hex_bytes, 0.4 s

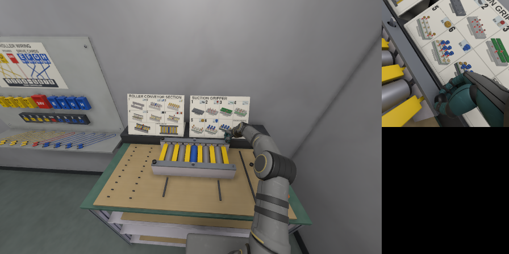R 249 595 639, -1 100 3, -20 -3 98, 15, tips 14 26 104, 19 54 105, 3 53 105. Base. Camera 715, 0 60 80, 100 0 0

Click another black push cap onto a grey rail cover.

80380A7867E27F7801FF5800800800800800800800800800800800800
